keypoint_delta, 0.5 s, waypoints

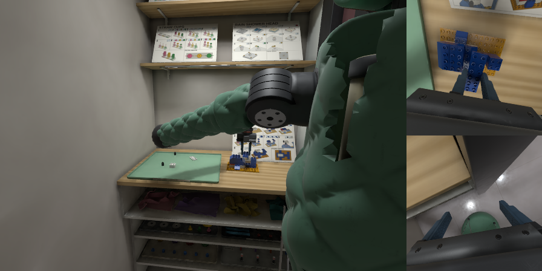R 586 448 781, 11 94 32, 95 0 -32, 110. L 255 369 1154, 0 100 0, 97 0 -24, 31. Base. Camera 472, 0 22 98, 100 0 0

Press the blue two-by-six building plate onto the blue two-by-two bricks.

R500500500500500499500500499 L549505514491501505510501494 B500500500
